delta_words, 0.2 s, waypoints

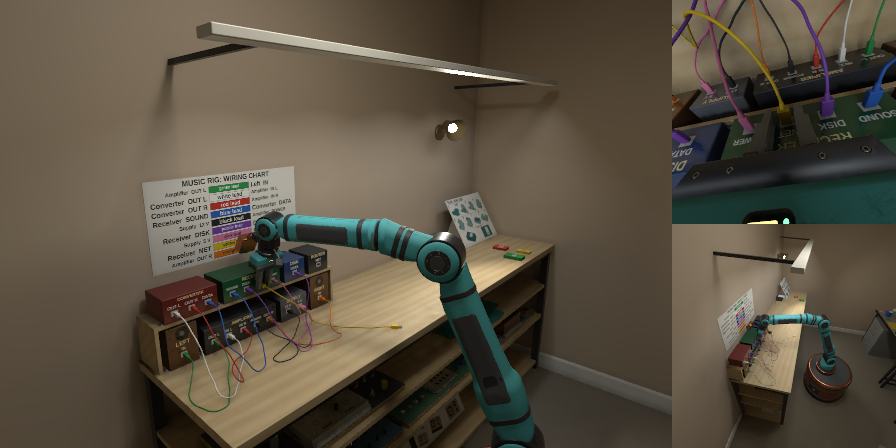R -261 544 1378, -21 96 19, -69 -1 -72, 27. Camera 733, 0 24 97, 100 1 0

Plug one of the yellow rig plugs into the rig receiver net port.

R right 0 tipaway 0
